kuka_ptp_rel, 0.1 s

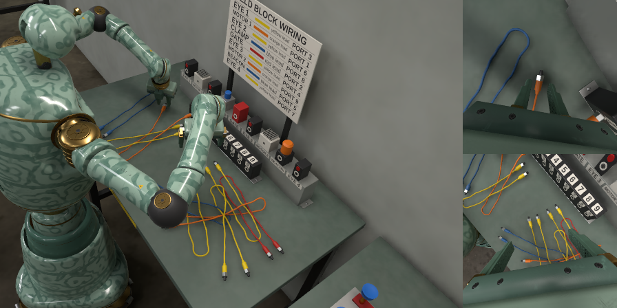R joints 104 80 -74 121 142 -107 15, 411 -317 1072, 16 30 -94, 89 -46 0, 110. L joints 106 20 -112 95 108 -92 145, 527 107 889, 19 17 -97, 65 -76 -1, 32. Torso joints 287. Base. Camera -125 -1019 1937, 49 51 -71, 79 -60 12

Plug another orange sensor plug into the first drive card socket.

L: PTP_REL {A1 -0.66, A2 -0.37, A3 -0.27, A4 -0.35, A5 -0.62, A6 0.38, A7 0.52}
